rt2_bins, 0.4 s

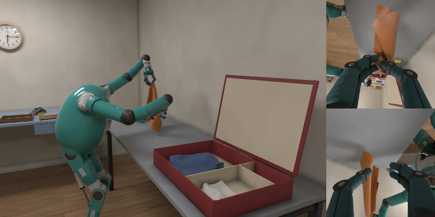R 502 -86 227, -28 71 -64, -93 -36 1, 40, tips 0 -29 145, 12 28 147, -12 28 146. L 464 199 442, 18 -44 -88, 90 43 -4, 0, tips 0 7 142, 12 -9 145, -12 -8 145. Base. Camera 460 -1800 608, 5 98 -18, 100 -5 0

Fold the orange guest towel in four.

0 128 128 128 128 128 128 174 128 128 128 128 128 128 128 128 128 128 128 128 128 128 128 254 128 128 128 128 128 128 128 128 128 128 128 128
